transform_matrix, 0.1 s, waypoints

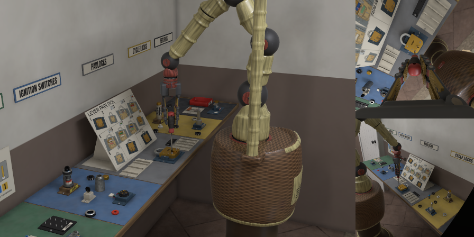R 409 8 204, -1 0 -100, -82 -57 1, 31. Base. Camera -412 1736 892, 39 -86 -34, -91 -41 0
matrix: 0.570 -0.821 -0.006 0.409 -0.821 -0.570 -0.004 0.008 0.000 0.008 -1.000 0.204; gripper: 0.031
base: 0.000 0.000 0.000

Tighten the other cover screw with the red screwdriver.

matrix: 0.446 -0.895 -0.009 0.409 -0.895 -0.446 -0.004 0.008 0.000 0.009 -1.000 0.200; gripper: 0.022
base: 0.000 0.000 -0.001
